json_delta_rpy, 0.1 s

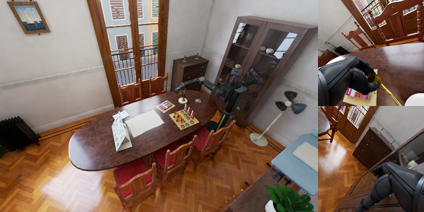R 215 -645 342, 0 0 -100, 100 0 0, 81, tips 13 -10 103, 18 89 104, 3 90 105, -11 90 102, -24 88 86. L 596 529 195, 1 -6 -100, -74 -68 3, 18, tips 12 -23 104, 20 -53 106, 5 -54 105, -8 -36 47, -18 -35 43. Base. Camera -795 1778 1497, 63 -41 -66, -52 -85 3

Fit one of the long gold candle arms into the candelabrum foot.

{"left": {"position": {"x": 0.1, "y": -0.2, "z": -2.0}, "grip": 0.03}}
